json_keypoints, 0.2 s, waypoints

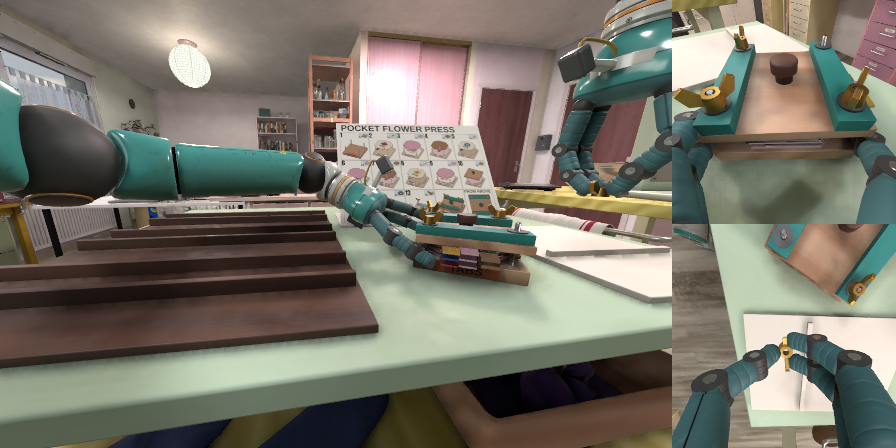R 473 -275 914, 0 0 -100, 97 26 0, 5, tips 0 -12 145, 12 10 146, -12 11 147. L 527 -104 823, -31 -85 -43, -93 37 -6, 117, tips 0 68 146, 12 -67 146, -12 -65 148. Base. Camera 184 9 926, 97 9 -23, 9 -100 0
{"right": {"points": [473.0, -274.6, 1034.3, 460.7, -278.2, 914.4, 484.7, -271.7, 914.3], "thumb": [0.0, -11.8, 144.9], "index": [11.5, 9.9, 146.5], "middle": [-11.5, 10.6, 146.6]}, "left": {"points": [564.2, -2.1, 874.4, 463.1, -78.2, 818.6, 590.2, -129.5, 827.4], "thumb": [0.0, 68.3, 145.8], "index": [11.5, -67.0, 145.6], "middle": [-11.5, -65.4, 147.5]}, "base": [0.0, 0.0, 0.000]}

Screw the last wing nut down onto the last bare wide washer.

{"right": {"points": [457.5, -229.2, 1032.5, 447.3, -227.4, 912.5, 467.1, -230.2, 912.5], "thumb": [0.0, -6.0, 142.6], "index": [11.5, 6.1, 144.8], "middle": [-11.5, 6.7, 145.2]}, "left": {"points": [564.0, -1.7, 872.2, 470.5, -80.9, 816.3, 583.7, -126.4, 825.3], "thumb": [0.0, 35.7, 148.8], "index": [11.5, -55.7, 148.7], "middle": [-11.5, -32.1, 149.7]}, "base": [0.0, -0.1, 0.000]}
